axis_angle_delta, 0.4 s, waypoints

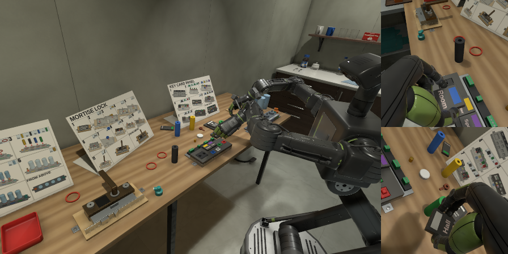R 453 -305 162, -1 1 -100, 100 0 -1, 36, tips 15 23 124, 24 73 125, 6 74 125, -10 43 56, -22 42 51. L 545 -71 148, 45 -27 -85, -50 -86 1, 23, tips 17 -20 124, 15 -72 125, 6 -45 62, -10 -43 56, -22 -42 51. Base. Camera 486 852 703, 18 -85 -50, -97 -25 7

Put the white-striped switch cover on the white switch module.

right position: 0.0 0.0 0.0; gripper: 2.1; thumb: 0.2 1.9 -0.5; index: -0.2 -1.0 -0.2; middle: 0.0 -1.0 -0.3; ring: 0.0 0.0 0.0; little: 0.0 0.0 0.0
left position: 0.1 0.5 -4.1; rotation: 0.14 -0.65 -0.75 0.7; gripper: 0.8; thumb: 0.0 -1.0 -0.2; index: 0.2 1.1 -0.2; middle: 0.0 0.0 0.0; ring: 0.0 0.0 0.0; little: 0.0 0.0 0.0
base: 0.0 0.0 0.0
